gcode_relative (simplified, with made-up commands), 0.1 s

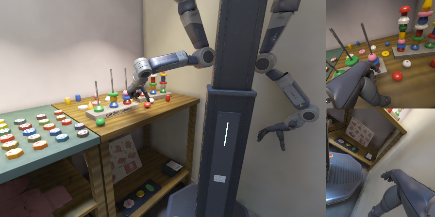R 103 -290 706, 0 0 -100, 65 76 0, 96, tips 15 -12 123, 21 106 124, 4 106 125, -13 107 122, -28 104 102. L 66 410 923, 41 -19 -89, -44 -90 -1, 50, tips 15 -2 124, 15 -91 125, 7 -44 74, -10 -40 66, -22 -39 60. Base. Camera -792 128 1172, 93 18 -32, 19 -98 1

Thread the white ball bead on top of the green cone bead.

T1 G91 G1 X0.0 Y-0.3 Z-0.1
T2 G91 G1 X23.6 Y-2.8 Z-1.8 A-0.4 B-0.5 C-3.2 S50.1
